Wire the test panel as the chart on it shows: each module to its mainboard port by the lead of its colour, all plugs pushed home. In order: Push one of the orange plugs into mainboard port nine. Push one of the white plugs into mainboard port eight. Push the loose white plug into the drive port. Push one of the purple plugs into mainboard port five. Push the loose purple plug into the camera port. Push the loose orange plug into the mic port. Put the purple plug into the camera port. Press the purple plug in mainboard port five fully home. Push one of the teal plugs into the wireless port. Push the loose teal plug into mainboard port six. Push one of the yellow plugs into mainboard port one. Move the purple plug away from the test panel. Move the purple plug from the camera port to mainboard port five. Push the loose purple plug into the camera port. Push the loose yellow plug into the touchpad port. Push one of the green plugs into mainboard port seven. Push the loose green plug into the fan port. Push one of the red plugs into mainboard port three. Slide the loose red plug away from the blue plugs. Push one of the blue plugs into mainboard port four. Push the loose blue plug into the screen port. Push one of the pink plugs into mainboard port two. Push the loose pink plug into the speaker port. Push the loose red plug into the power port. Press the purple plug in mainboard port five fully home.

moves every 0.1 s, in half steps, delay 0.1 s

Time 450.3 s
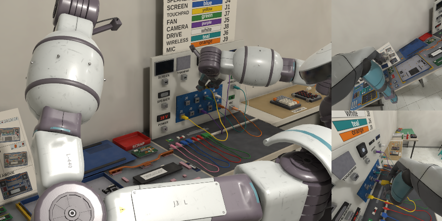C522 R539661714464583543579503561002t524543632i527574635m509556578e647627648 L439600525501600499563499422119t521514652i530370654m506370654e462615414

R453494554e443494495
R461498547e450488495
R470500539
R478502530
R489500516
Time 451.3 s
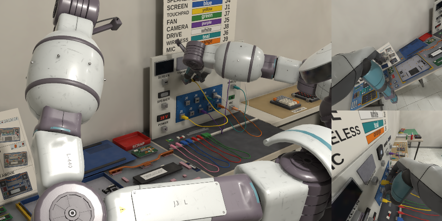C522 R529660727464582544579502561002t524543632i527574635m509556578e633625647 L440600524501600499563499422119t521514652i530370654m506370654e462615414

R495496503501502502500
R491492505
R491494505501502502500
R494498506
R497500507
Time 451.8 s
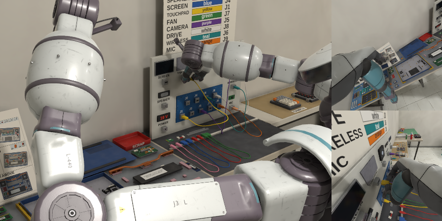C522 R527659728464582545580502560002t524543632i527574635m509556578e631625646 L439600524501600499563499422119t521514652i530370654m506370654e462615414

R498500504
R499502503
hold
R500504504
R500504504
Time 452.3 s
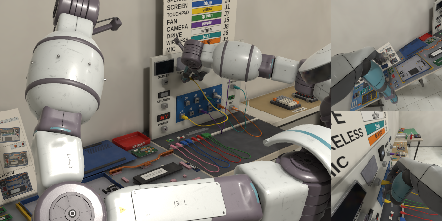C522 R527659729464581545580502560002t523543632i527574635m509556578e631625646 L439600524501600499563499422119t521514652i530370654m506370654e462615414

R500504504
R499504503
R499506503
R501504502
R501500502
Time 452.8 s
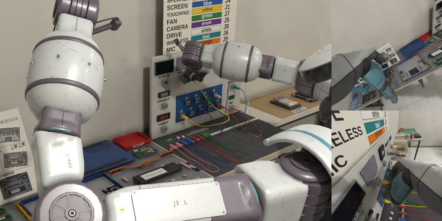C522 R527660729463581545580502560002t523543632i527574635m509556578e631626646 L439600524501600499563499422119t521514652i530370654m506370654e462615414

R499498503
R496498500
R493500500
R494500501
R496500505
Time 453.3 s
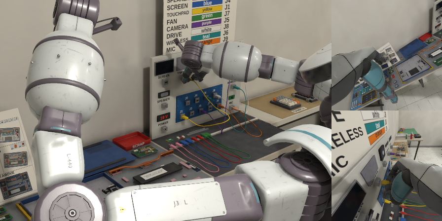C522 R527660729464581545580502560002t523543632i527574635m509556578e630626646 L440600524501600499563499422119t521514652i530370654m506370654e462615414

hold
hold
R497502502500506500500t504514495i503486493
R495502503501510502500t504518492i503482490
R493502504495508508500
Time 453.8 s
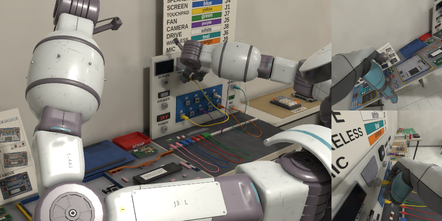C522 R527659729465581546582503558002t523543632i527574635m509556578e629626646 L440600524501600499563499422119t521514652i530370654m506370654e462615414

R494504506491502512500
R495506508497500511500i504481490
R495506508507500508500t505518492e508502502
R494506506512500500500
R492504507513500490500
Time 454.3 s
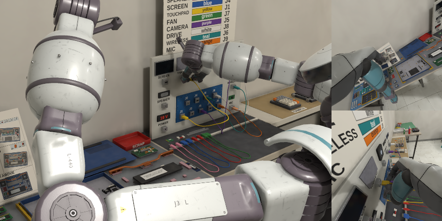C522 R526660730459578548582509556001t522543632i527574635m509556578e630627646 L440600524500600499563499422119t521514652i530370654m506370654e462615414

R491504505511500484500
R491502505508500483500
R492500510497500483500
R490496511485500483500
R492498510482500494500
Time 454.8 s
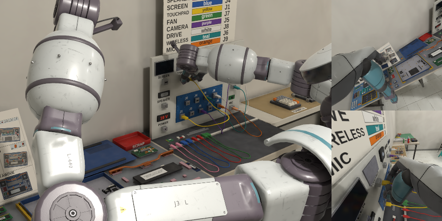C522 R526659730470581551583495556001t522544631i527575636m509556578e626626645 L440600524500600499563499422119t521514652i530370654m506370654e462615414

R492502510485500507500
R492504510487500513500e496498500
R492506510489500516500e505498501
R492510510500500516500
R492512507514500515500
